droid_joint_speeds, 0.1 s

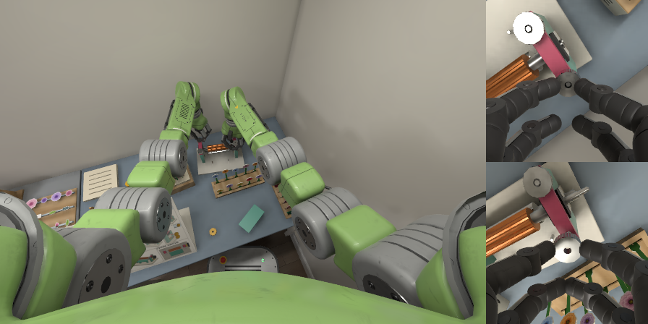R joints -24 37 26 20 152 102 -81, 583 41 143, -6 3 -100, -30 -96 -2, 18, tips 18 -16 146, 18 18 146, -18 4 145, -18 -7 145. L joints 0 38 16 29 149 101 33, 644 197 129, 0 0 -100, 43 90 0, 11, tips 19 13 146, 18 -13 147, -18 -12 146, -18 13 146. Torso joints 847. Base. Head 0 62. Camera 100 1 895, 47 0 -88, 0 -100 0

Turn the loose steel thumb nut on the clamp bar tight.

[0.00, 0.00, 0.00, 0.00, 0.00, 0.00, 0.00, 0.97, 0.000, 0.000, 0.000, 0.000, 0.000, 0.000, 0.000, 0.000, 0.000, 0.000, 0.000, 0.000, 0.08, 0.10, -0.22, 0.16, -0.02, 0.06, 2.11, 0.92, 0.000, 0.000, 0.000, 0.000, 0.000, 0.000, 0.000, 0.000, 0.000, 0.000, 0.000, 0.000, 0.000, 0.000, 0.000, 0.00, 0.00, 0.00]
